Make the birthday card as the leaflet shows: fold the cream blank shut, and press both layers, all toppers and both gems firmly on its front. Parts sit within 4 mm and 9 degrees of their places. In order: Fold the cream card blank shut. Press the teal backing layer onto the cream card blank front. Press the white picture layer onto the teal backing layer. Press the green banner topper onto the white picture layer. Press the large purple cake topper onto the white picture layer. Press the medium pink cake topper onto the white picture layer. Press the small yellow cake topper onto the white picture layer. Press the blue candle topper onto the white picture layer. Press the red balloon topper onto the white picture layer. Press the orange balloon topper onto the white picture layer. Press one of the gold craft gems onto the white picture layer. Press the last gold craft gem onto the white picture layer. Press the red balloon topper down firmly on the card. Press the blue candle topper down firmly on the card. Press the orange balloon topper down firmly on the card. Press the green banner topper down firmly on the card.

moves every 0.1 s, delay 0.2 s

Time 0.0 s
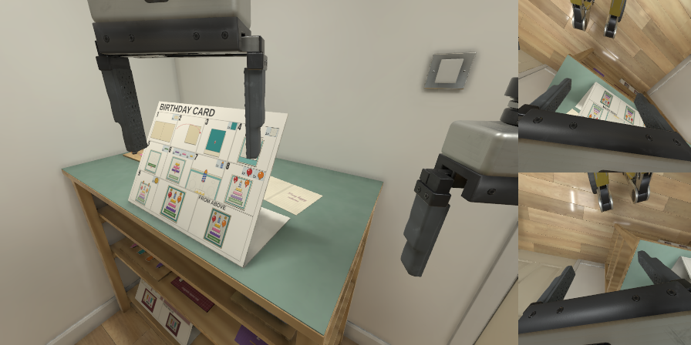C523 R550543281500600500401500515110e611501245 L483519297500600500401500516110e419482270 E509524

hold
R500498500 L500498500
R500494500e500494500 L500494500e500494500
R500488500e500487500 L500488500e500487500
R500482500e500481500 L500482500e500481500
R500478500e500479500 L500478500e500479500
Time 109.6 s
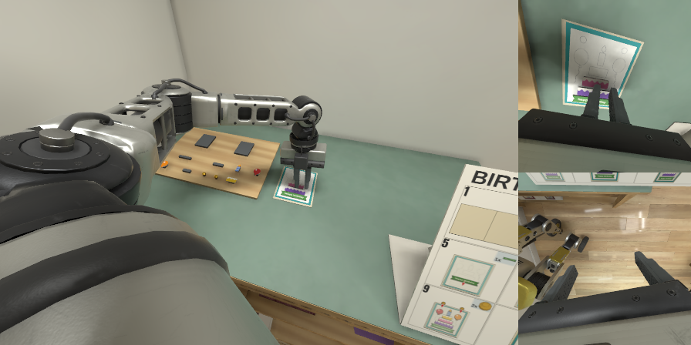C543 R597575220500600500600500494100e602516148 L530616351508599485595488472016e457551339 E549544

L500501500
hold
L500502500
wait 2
L500502500
hold
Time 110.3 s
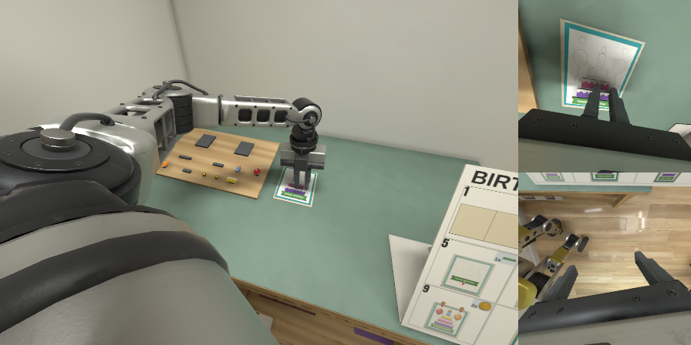C543 R597575220500600500600500494100e602516148 L530617351508599485595488472016e457551340 E549544

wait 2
L499501500
L499500500
L500498500
L500494500
L498489500500500500528
L487489502501500501500
L473491504502501501500
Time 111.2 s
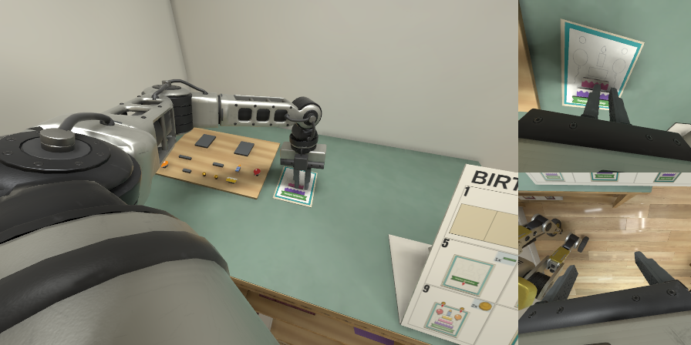C543 R597575220500600500600500494100e602516148 L530615351508599485595488472016e456550340 E549544

L460492505503501501500
L451492506504501502500
L447493506504501502500
L446495506504501502500
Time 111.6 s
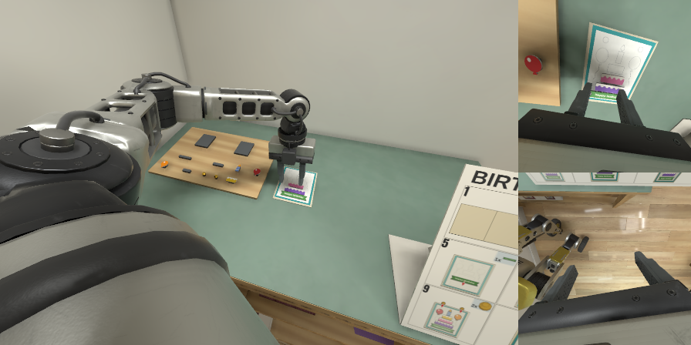C543 R597575220500600500600500494100e602516148 L517611352506599489595490471044e442545338 E549544

L446496506504500503500
L447497506504500503500
L452499506504500503500
L460501505504499503500
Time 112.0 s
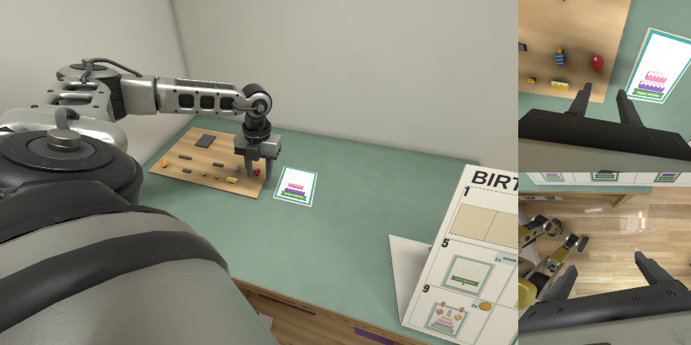C543 R597575220500600500600500494100e602516148 L491609355503600496595496469044e425537330 E549544

L476507503
L489512501
L497510501
hold
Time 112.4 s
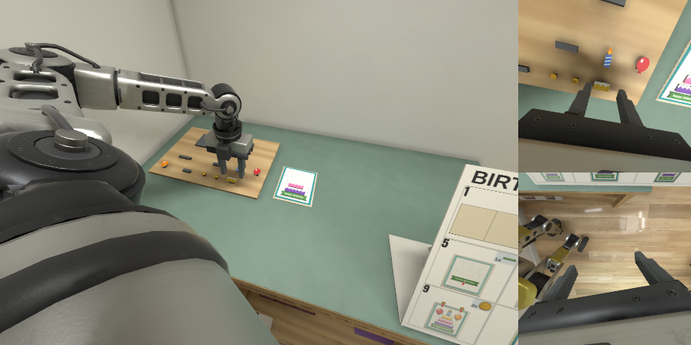C543 R597575220500600500600500494100e602516148 L479611357500600500595500470044e419533326 E549544

L500500500
hold
L500500500
L501504501501500500500
L501508501
